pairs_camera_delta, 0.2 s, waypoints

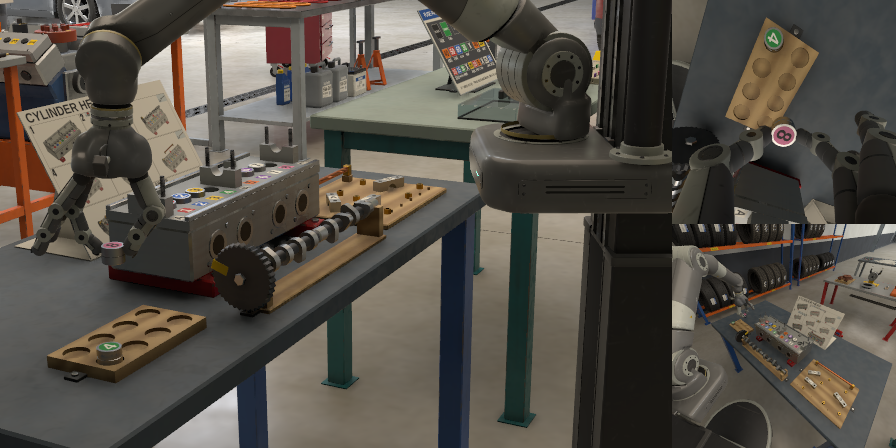R -330 26 1555, -5 96 28, -100 -6 1, 27, tips 0 -27 174, 30 100 174, 0 24 177, -30 101 173. Base. Camera 614, -1 -96 -29

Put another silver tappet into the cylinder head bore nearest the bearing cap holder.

position x=+18 y=-46 z=+37 rotation rx=+0.2 ry=+0.2 rz=-0.5 grip=-15 thumb thumb_x=+0 thumb_y=+35 thumb_z=-17 index index_x=+0 index_y=-1 index_z=+0 middle middle_x=+0 middle_y=-51 middle_z=-31 ring ring_x=+0 ring_y=-5 ring_z=+2 | base forward=+0 left=+0 turn_left=+0.0
